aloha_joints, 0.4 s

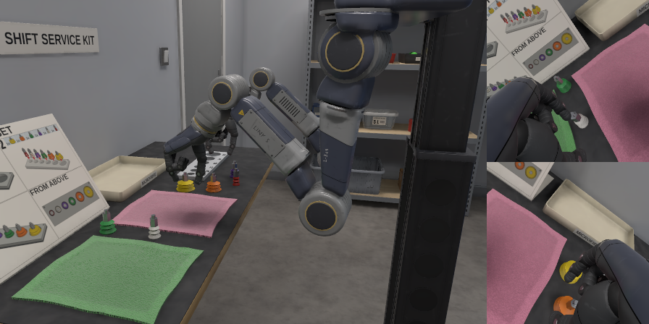R joints -50 13 43 122 -7 -94 2, 433 -129 153, 0 9 -100, 100 3 0, 25, tips 15 19 124, 15 75 126, 6 43 75, -10 40 66, -22 39 60. L joints -20 10 11 122 -2 -95 7, 432 133 154, 0 -9 -100, -100 3 0, 24, tips 15 -20 124, 15 -75 125, 6 -43 74, -10 -40 66, -21 -39 60. Torso joints 620. Base. Camera 95 937 448, 23 -93 -28, -97 -25 1
[-0.350, 0.180, 0.195, 2.136, -0.034, -1.657, 0.127, 0.25, 0.015, -0.020, 0.124, 0.015, -0.075, 0.125, 0.006, -0.043, 0.074, -0.010, -0.040, 0.066, -0.021, -0.039, 0.060, -0.874, 0.234, 0.756, 2.132, -0.120, -1.641, 0.027, 0.26, 0.015, 0.019, 0.124, 0.015, 0.075, 0.126, 0.006, 0.043, 0.075, -0.010, 0.040, 0.066, -0.022, 0.039, 0.060, 0.620, 0.000, 0.000, 0.000]

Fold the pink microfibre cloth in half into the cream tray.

[-0.356, 0.177, 0.189, 2.076, -0.031, -1.596, 0.130, 0.26, 0.014, -0.020, 0.124, 0.015, -0.075, 0.125, 0.006, -0.043, 0.075, -0.010, -0.040, 0.067, -0.021, -0.039, 0.060, -0.870, 0.222, 0.761, 2.078, -0.098, -1.577, 0.038, 0.26, 0.015, 0.019, 0.124, 0.015, 0.074, 0.125, 0.006, 0.043, 0.075, -0.010, 0.040, 0.066, -0.021, 0.039, 0.060, 0.620, 0.000, 0.000, 0.000]
